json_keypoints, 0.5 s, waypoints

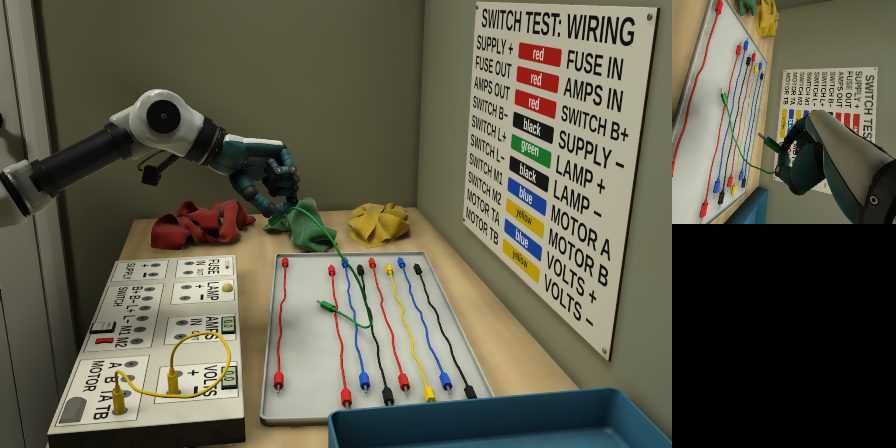R 589 -551 204, 34 -64 -69, 90 43 5, 0, tips 17 38 106, 19 52 108, 6 45 62, -11 43 56, -22 42 50. Base. Camera 139 -1394 503, 50 81 -31, 85 -53 0
{"arm": {"points": [548.3, -473.9, 286.8, 580.1, -554.8, 203.4, 598.2, -546.3, 204.4], "thumb": [17.4, 38.1, 106.4], "index": [18.9, 52.4, 108.3], "middle": [6.5, 44.8, 62.4], "ring": [-10.6, 42.6, 55.6], "little": [-22.4, 41.6, 50.4]}, "base": [0.0, 0.0, 0.000]}

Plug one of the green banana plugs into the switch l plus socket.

{"arm": {"points": [550.7, -477.1, 284.0, 582.3, -557.7, 200.2, 600.4, -549.2, 201.3], "thumb": [18.4, 44.1, 103.2], "index": [20.0, 46.2, 104.2], "ring": [-10.8, 42.8, 55.4], "little": [-22.0, 41.6, 50.3]}, "base": [-33.4, 30.6, -0.001]}
